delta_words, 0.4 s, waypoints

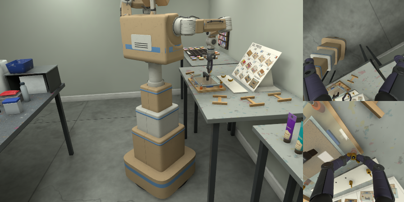R 443 518 1737, -1 100 -1, 54 1 84, 11, tips 0 -14 146, 0 14 146. L -46 282 2169, 0 100 0, 54 0 84, 126, tips 0 101 127, 0 -103 129. Base. Camera 1412, -2 40 92, 100 6 0

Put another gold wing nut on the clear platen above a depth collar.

R down 1 away 1 cw 1 open 4t500496500i500503500 L right 0 tipaway 0t500501499i500500500 B501501500
